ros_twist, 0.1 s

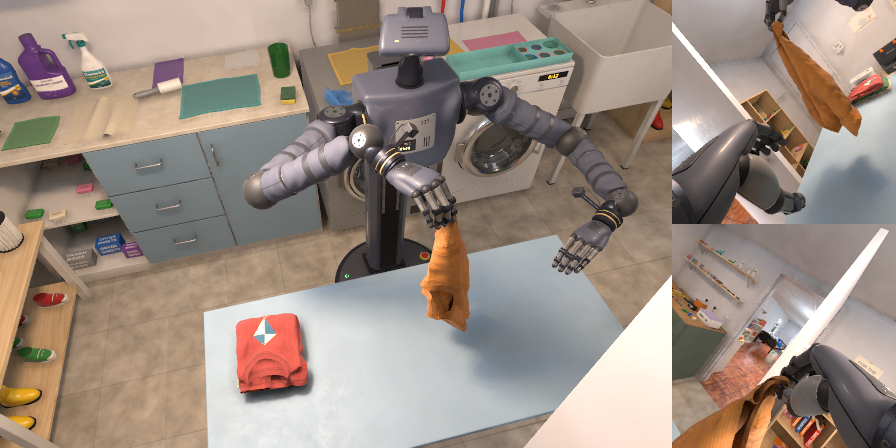R 577 -132 550, 57 28 -77, 69 34 64, 0, tips 16 48 121, 20 62 126, 3 58 124, -12 54 122, -28 57 109. L 575 238 242, 27 -55 -79, -34 71 -62, 70, tips 15 -4 125, 21 -89 125, 4 -89 126, -13 -90 122, -28 -90 109. Base. Camera 1121 -456 1237, -65 13 -75, 26 96 -6

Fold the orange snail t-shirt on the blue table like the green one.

right_twist: {linear: {x: -0.008, y: -0.176, z: -0.006}, angular: {x: 0.00, y: 0.00, z: 0.00}}
right_gripper: {position: 0.000}
right_thumb: {thumb_x: 0.000, thumb_y: 0.000, thumb_z: 0.000}
right_index: {index_x: 0.000, index_y: 0.000, index_z: 0.000}
right_middle: {middle_x: 0.000, middle_y: 0.000, middle_z: 0.000}
right_ring: {ring_x: 0.000, ring_y: 0.000, ring_z: 0.000}
right_little: {little_x: 0.000, little_y: 0.000, little_z: 0.000}
left_twist: {linear: {x: 0.000, y: 0.000, z: 0.000}, angular: {x: 0.00, y: 0.00, z: 0.00}}
left_gripper: {position: 0.070}
left_thumb: {thumb_x: 0.000, thumb_y: 0.000, thumb_z: 0.000}
left_index: {index_x: 0.000, index_y: 0.000, index_z: 0.000}
left_middle: {middle_x: 0.000, middle_y: 0.000, middle_z: 0.000}
left_ring: {ring_x: 0.000, ring_y: 0.000, ring_z: 0.000}
left_little: {little_x: 0.000, little_y: 0.000, little_z: 0.000}
cmd_vel: {linear: {x: 0.000, y: 0.000}, angular: {z: 0.00}}
